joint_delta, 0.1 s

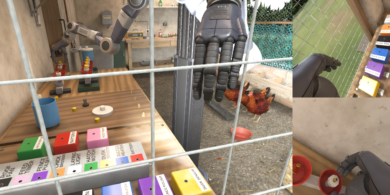R joints 40 41 17 67 10 -76 -37, 491 -582 982, 0 0 -100, 94 -33 0, 39, tips 15 20 124, 24 73 125, 6 74 125, -10 41 66, -21 39 60. L joints 100 45 -48 109 38 -96 10, 322 551 1110, 0 0 -100, -77 -64 0, 96, tips 15 12 123, 21 -106 124, 4 -106 125, -13 -107 122, -28 -104 102. Torso joints 705. Base. Camera 578 801 1221, -43 -82 -38, -88 47 -2

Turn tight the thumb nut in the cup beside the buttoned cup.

R533545489421562472366499t500500500i500500500m500500500r500500500l500500500 B500500500
